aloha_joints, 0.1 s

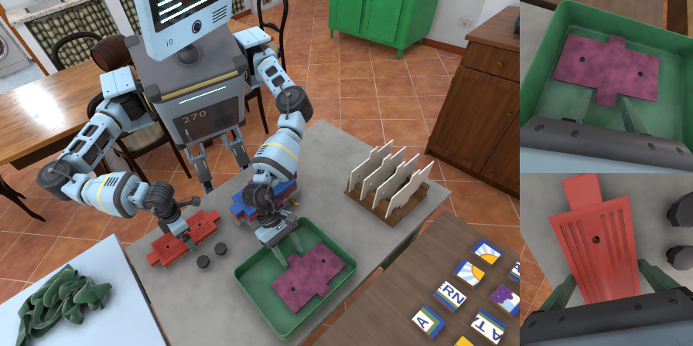R joints 109 49 -91 107 82 -84 -45, 490 -235 24, 1 1 -100, 97 24 1, 110. L joints 117 2 -110 57 64 -63 -96, 710 41 27, 55 14 -82, 26 -96 1, 52. Torso joints 392. Base. Camera 1068 -92 810, -66 17 -73, 39 91 -14
[2.041, 0.029, -1.927, 1.003, 1.118, -1.107, -1.674, 0.47, 1.901, 0.854, -1.581, 1.876, 1.428, -1.468, -0.789, 1.00, 0.392, 0.000, 0.000, 0.000]

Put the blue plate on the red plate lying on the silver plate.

[2.053, 0.035, -1.920, 1.019, 1.122, -1.119, -1.673, 0.47, 1.901, 0.854, -1.581, 1.876, 1.428, -1.468, -0.789, 1.00, 0.392, 0.000, 0.000, 0.000]
